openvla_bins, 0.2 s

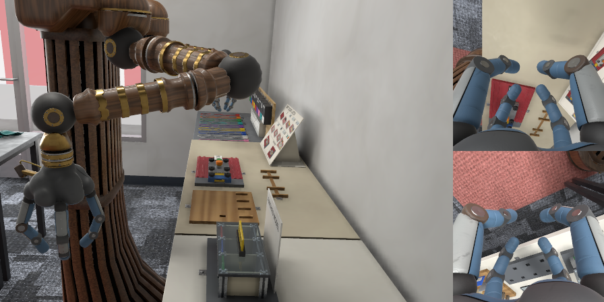R -350 197 822, -5 96 29, 93 -6 37, 60, tips 0 -40 179, 40 0 179, 0 40 179, -40 0 179. L -22 -247 2179, -6 96 29, 46 -23 86, 47, tips 0 34 179, 34 0 179, 0 -33 179, -34 0 179. Base. Camera 644, 5 -96 -29

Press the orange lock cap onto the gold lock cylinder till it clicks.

done
